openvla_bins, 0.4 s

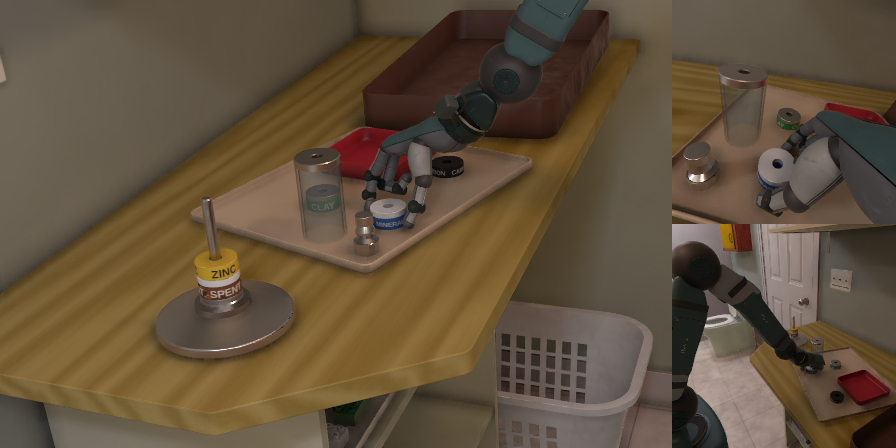R 70 -18 1322, -28 95 10, -64 -27 72, 39, tips 15 9 124, 16 84 125, 6 44 74. Base. Camera 565, -10 -90 -42

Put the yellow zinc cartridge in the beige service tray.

124 101 115 128 128 128 105 128 128 128 128 128 128 128 128 128 128 128 128
